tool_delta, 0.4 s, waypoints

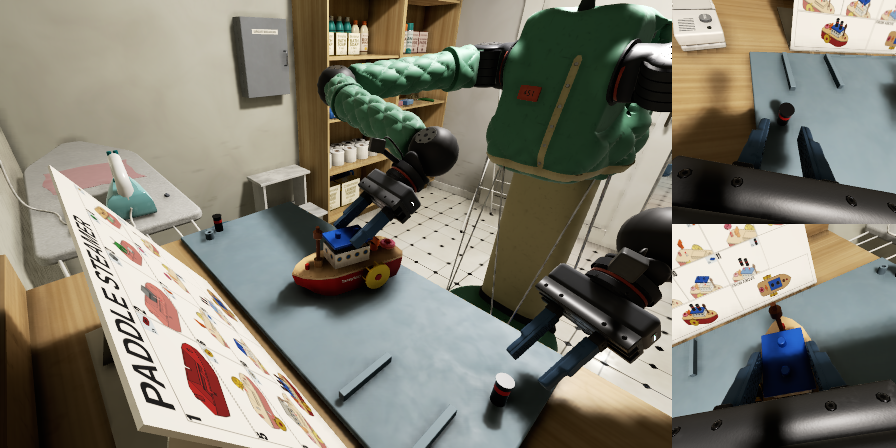R 25 295 507, -72 59 -36, -45 0 89, 53. L 241 340 270, -71 64 -29, -38 0 93, 35. Camera 1300, 0 48 88, 100 -1 0

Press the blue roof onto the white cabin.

R496499503500499501490 L500500500500500500500
